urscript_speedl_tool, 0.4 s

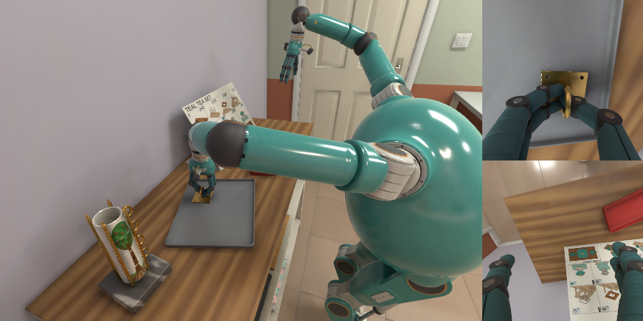R 210 260 1145, -12 99 7, -50 0 -87, 126, tips 0 -75 146, 12 74 147, -12 74 147. L -166 545 679, -10 100 1, -98 -10 14, 0, tips 0 5 144, 12 -6 146, -12 -6 146. Base. Camera 574, -3 53 85, 100 5 0

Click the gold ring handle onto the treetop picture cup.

speedl(in_tool([0.000, 0.000, 0.000, 0.00, 0.00, 0.00]), a=5) # right
rq_move(0) # right
set_thumb([0.000, 0.000, 0.000]) # right
set_index([0.000, 0.000, 0.000]) # right
set_middle([0.000, 0.000, 0.000]) # right
speedl(in_tool([0.005, 0.007, -0.044, 0.00, 0.00, 0.00]), a=5) # left
rq_move(255) # left
set_thumb([0.000, -0.004, -0.003]) # left
set_index([0.000, 0.000, 0.000]) # left
set_middle([0.000, 0.003, -0.001]) # left
set_base([0.000, 0.000, 0.000])
